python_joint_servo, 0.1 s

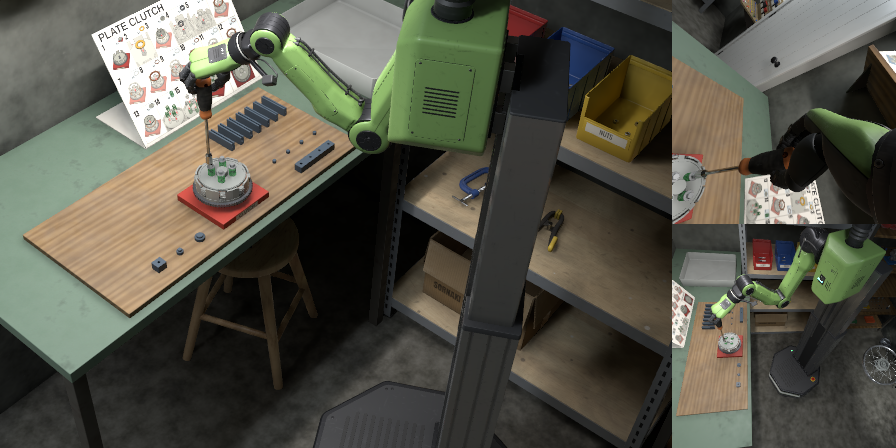R joints 15 4 122 -85 -34, 552 -203 1178, 32 -40 -86, 89 44 13, 25, tips 16 25 124, 24 66 125, 7 65 126, -10 43 56. Torso joints 928. Base. Camera -8 1325 2317, 12 -72 -69, -98 -20 4
arm.servo_j([0.263, 0.066, 2.133, -1.478, -0.592])
arm.gripper.move(0.025)
arm.move_thumb(0.016, 0.025, 0.124)
arm.move_index(0.024, 0.066, 0.125)
arm.move_middle(0.007, 0.065, 0.126)
arm.move_ring(-0.010, 0.043, 0.056)
torso.move(0.928)
base.move(0.000, 0.000, 0.000)

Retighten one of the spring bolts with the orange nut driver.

arm.servo_j([0.274, 0.067, 2.125, -1.498, -0.608])
arm.gripper.move(0.010)
arm.move_thumb(0.017, 0.041, 0.120)
arm.move_index(0.022, 0.055, 0.122)
arm.move_middle(0.007, 0.059, 0.124)
